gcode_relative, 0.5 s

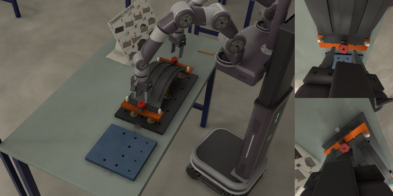R 405 148 162, 0 0 -100, -98 22 0, 54. L 300 548 165, 0 0 -100, -99 -14 0, 54. Base. Camera -531 1424 1320, 48 -53 -69, -74 -67 0

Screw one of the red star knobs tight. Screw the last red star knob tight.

T1 G91 G1 X-27.3 Y-101.5 Z37.5 A0.0 B0.2 C-3.9 S54.2
T2 G91 G1 X-0.7 Y-82.4 Z76.7 A0.5 B0.0 C10.4 S53.9
